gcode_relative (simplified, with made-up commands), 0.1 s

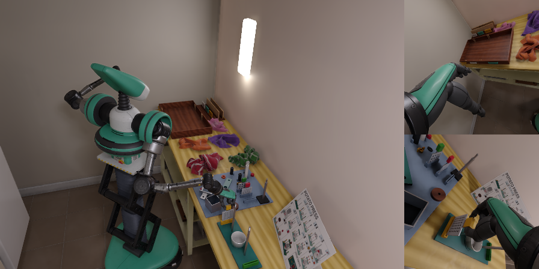R 46 -643 963, -7 -20 -98, 76 -65 7, 13, tips 15 27 124, 15 65 125, 7 45 63, -10 42 56, -22 42 51. L 394 314 1250, 0 0 -100, -100 0 0, 96, tips 15 12 123, 21 -106 124, 4 -106 125, -13 -107 122, -28 -104 102. Base. Camera -960 -1010 2044, 75 41 -52, 50 -86 4

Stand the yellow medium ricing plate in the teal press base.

T1 G91 G1 X-0.1 Y0.1 Z-0.7 A0.0 B0.0 C0.0 S0.0
